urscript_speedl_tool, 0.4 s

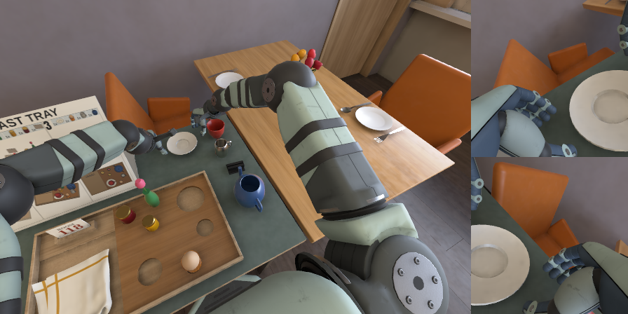R -142 554 545, -21 96 -17, -60 1 80, 43, tips 13 11 104, 18 67 105, 3 68 106, -11 69 102. L -263 554 456, 22 96 17, 60 1 -80, 44, tips 13 -11 104, 18 -68 106, 4 -68 105, -11 -68 102. Base. Head -26 53. Camera 603, 0 80 60, 100 0 0

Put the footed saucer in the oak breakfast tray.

speedl(in_tool([0.023, 0.001, 0.063, -0.01, -0.01, 0.00]), a=5) # right
rq_move(117) # right
set_thumb([0.000, 0.000, 0.000]) # right
set_index([0.000, 0.000, 0.000]) # right
set_middle([0.000, 0.000, 0.000]) # right
set_ring([0.000, 0.000, 0.000]) # right
speedl(in_tool([0.017, 0.004, 0.064, 0.00, 0.00, 0.00]), a=5) # left
rq_move(116) # left
set_thumb([0.000, 0.000, 0.000]) # left
set_index([0.000, 0.000, 0.000]) # left
set_middle([0.000, 0.000, 0.000]) # left
set_ring([0.000, 0.000, 0.000]) # left
set_base([0.000, 0.000, 0.000])
set_head([0.00, 0.00])
